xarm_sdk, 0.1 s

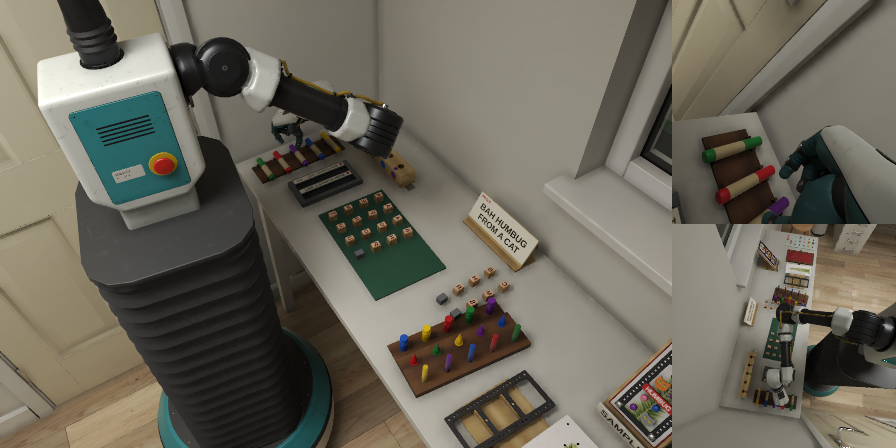R 337 -355 860, 13 -5 -99, 72 69 7, 22, tips 15 21 124, 15 73 125, 6 44 74, -10 40 66, -21 39 60. Base. Camera -881 -93 1850, 65 -20 -74, -36 -93 -7
arm.set_servo_cartesian([337.4, -355.3, 859.6, 176.2, 7.2, 133.0])
arm.set_gripper_position(199)
arm.move_thumb(14.7, 20.7, 124.5)
arm.move_index(15.2, 72.5, 125.3)
arm.move_middle(6.1, 43.8, 74.2)
arm.move_ring(-10.0, 40.1, 66.4)
arm.move_little(-21.5, 39.2, 60.0)
base.move(0.0, 0.0, 0.0)

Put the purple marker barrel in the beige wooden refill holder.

arm.set_servo_cartesian([343.7, -358.6, 854.4, 176.5, 8.3, 141.0])
arm.set_gripper_position(206)
arm.move_thumb(14.8, 20.1, 124.6)
arm.move_index(15.0, 73.0, 125.4)
arm.move_middle(6.0, 43.9, 73.7)
arm.move_ring(-10.0, 40.1, 66.7)
arm.move_little(-20.8, 39.3, 59.6)
base.move(0.1, -0.1, 0.0)
